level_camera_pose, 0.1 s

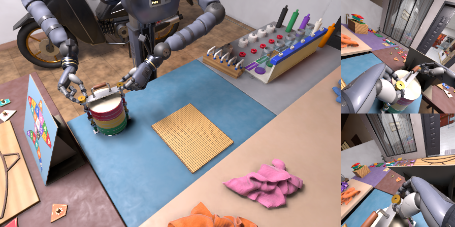R -347 594 582, 66 53 -52, -62 1 -78, 11, tips 13 28 123, 16 64 125, 6 45 63, -10 44 56, -22 42 51. L -202 596 660, -85 53 -1, -1 0 100, 11, tips 17 -28 124, 15 -64 125, 7 -44 63, -10 -43 56, -22 -42 51. Base. Camera 818, 1 76 65, 100 -1 0
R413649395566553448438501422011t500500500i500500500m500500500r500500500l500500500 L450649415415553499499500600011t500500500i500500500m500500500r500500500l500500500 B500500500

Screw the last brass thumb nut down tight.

R413648395566553447437500422000t500499500i499501500 L449648416415553500500500600000t500501500i500499500
